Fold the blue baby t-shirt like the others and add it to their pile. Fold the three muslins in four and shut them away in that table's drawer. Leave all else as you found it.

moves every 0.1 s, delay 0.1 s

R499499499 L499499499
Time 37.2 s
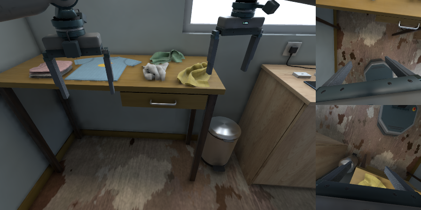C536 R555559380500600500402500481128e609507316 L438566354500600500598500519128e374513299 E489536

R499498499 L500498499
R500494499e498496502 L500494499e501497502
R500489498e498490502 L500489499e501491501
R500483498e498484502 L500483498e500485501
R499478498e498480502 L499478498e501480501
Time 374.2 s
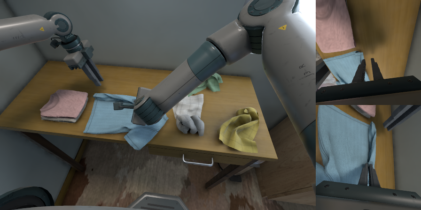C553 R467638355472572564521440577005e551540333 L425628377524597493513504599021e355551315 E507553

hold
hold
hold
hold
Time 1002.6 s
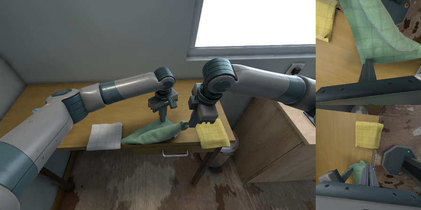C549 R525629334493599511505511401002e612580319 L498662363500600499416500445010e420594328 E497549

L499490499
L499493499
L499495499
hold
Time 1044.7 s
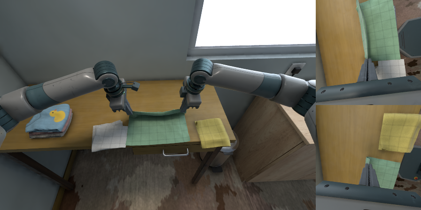C549 R522647367489598517504518402002e607581322 L459646363514598517505517402002e374588313 E497549

R506499510 L507499510 B490507500
R508499513 L507499513 B489508500
R508499515 L508499514 B488508500
R509499515501500500500 L509499515 B488508499
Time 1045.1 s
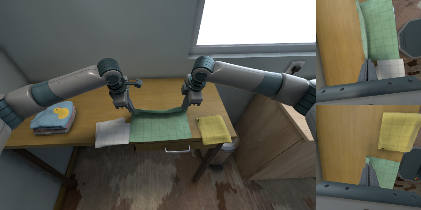C549 R524647372489598517504518402002e608581323 L461646367514598517505517402002e377588316 E497549

R509499515 L509499516501499501500 B488508499
R509499515 L509499515 B488508500
R508499515 L508499514 B488507500
R508499514 L507499513 B489507500
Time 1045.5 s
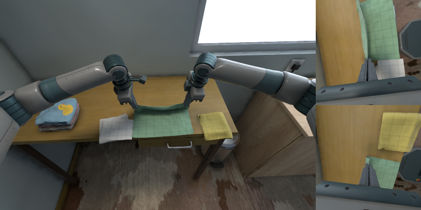C549 R527647377489598518504518402002e608580323 L464646372513598518506517402002e382588319 E497549

R507499511 L507499512 B491506500
R506499509 L506499510 B493505500
R504499507 L505499507 B495503500
R503499505 L503499505 B497502500
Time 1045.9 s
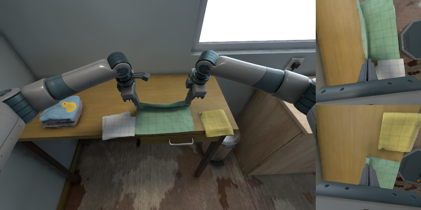C549 R530647382489598518504518402002e608580323 L467646377513598518506517402002e386587321 E497549

L502499502
hold
hold
hold
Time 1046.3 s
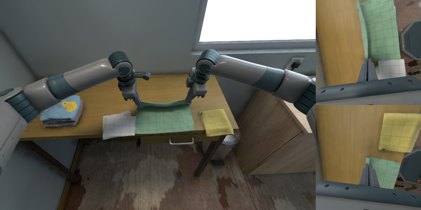C549 R530647382489598518504518402002e608579322 L467646378513598518506518402002e386587321 E497549

R500499498501500500500 L500499498501500500500
R500500494504500500500 L500500494504500500500
R500502490508500500500 L500501490508500501500
R501504485514500499500 L499504484514500502500
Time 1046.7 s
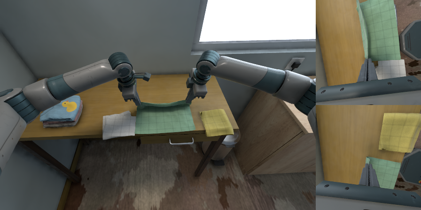C549 R530647382489597520504521402002e608580322 L467646377513597521506520402002e386587320 E497549

R501505481518500499500 L499505480518500503500
R501507479521500499500 L499507477521500503500
R500507479522501499500 L500507477522500503500
R499509480521501499500 L501509478521500503500
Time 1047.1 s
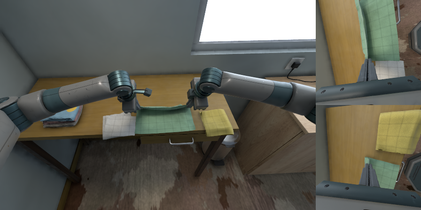C549 R531649376491591540505541409002e614583317 L467648371509591541505540409002e381592316 E497549

R499509481520501499500 L500510480519499503500
R500510482519501499500 L501511481518499503500
R500511483518502499500 L501512482517498503500
R500511484517502498500 L501512483517498503500
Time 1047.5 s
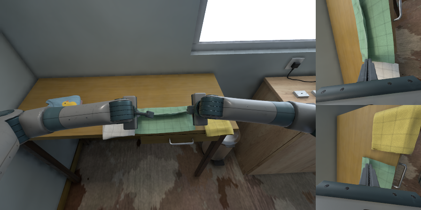C549 R531653370493579561504561421002e618592310 L467652364506580560504560420002e379600311 E497549

R500512485516502498500 L500513484516498503500
R500511488514502498500 L500512486514499502500
R500509491512502499500 L500510489511499502500
R499505494 L500506493507499501500
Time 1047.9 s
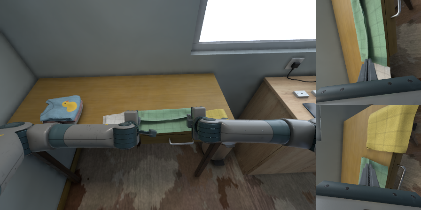C549 R531657366496567574504574433002e617601305 L467656359502568574503574432002e381609306 E497549

hold
hold
R500499499 L499499499501500500500
hold
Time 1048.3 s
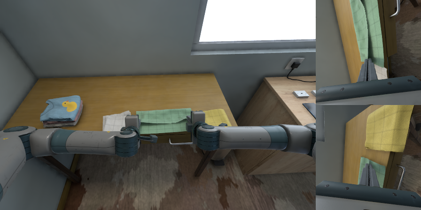C549 R531658365497564577503577436002e617605303 L467657358501564577503576436002e382612305 E497549

hold
L500499499
hold
R500500499
R500503498
R500505498
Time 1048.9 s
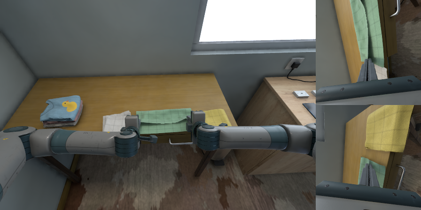C549 R531658365497564577503577436002e617605303 L467657358501564577503577436002e382612304 E497549

R500506498
R499504498
R499503498e499499502
hold
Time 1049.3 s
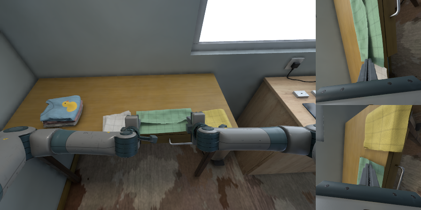C549 R531660365497563577503577437002e617606302 L467657358501564577503577436002e382612305 E497549

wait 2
R500502498
R500501497
R500501495
R500501493 L500499499
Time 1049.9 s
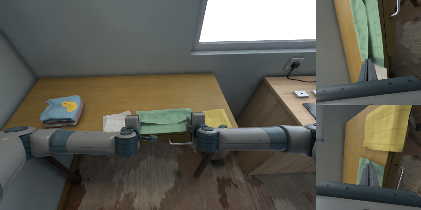C549 R531660364497563577503578437002e617605303 L467657358501564577503577436002e382612305 E497549

R501501490 L501499499
R502501489
R502501488 L501499499
R502501488 L501499499
